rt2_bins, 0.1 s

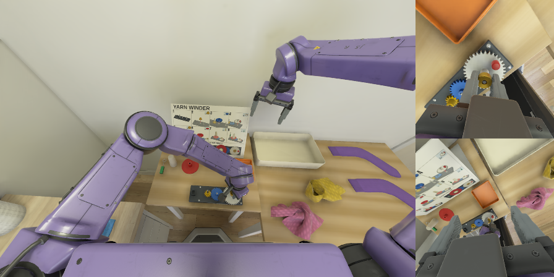R 520 -225 363, 0 0 -100, -42 -91 0, 94. L 325 -119 61, 0 -1 -100, -86 -51 1, 26. Base. Head 0 52. Camera 125 0 728, 62 0 -79, 0 -100 0

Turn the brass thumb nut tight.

0 128 128 128 128 128 128 0 128 128 128 128 128 129 153 128 128 128 128 128
